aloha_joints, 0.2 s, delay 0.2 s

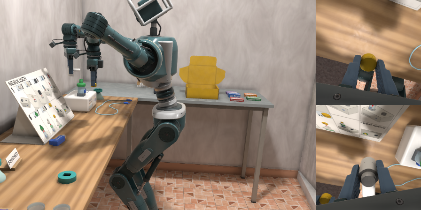R joints 105 -5 -88 70 -76 95 -133, 439 103 262, 0 0 -100, 48 -88 0, 28. L joints 136 51 -121 138 114 -75 83, 293 180 223, 0 0 -100, 13 -99 0, 27. Torso joints 382. Base. Camera -166 1672 522, 9 -96 -25, -99 -10 4
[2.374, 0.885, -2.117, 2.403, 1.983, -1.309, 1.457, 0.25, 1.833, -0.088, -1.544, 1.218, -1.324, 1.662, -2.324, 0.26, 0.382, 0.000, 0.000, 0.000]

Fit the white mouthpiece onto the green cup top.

[2.375, 0.890, -2.118, 2.405, 1.981, -1.309, 1.456, 0.00, 1.835, -0.092, -1.546, 1.217, -1.326, 1.664, -2.322, 0.01, 0.382, 0.001, -0.051, -0.141]
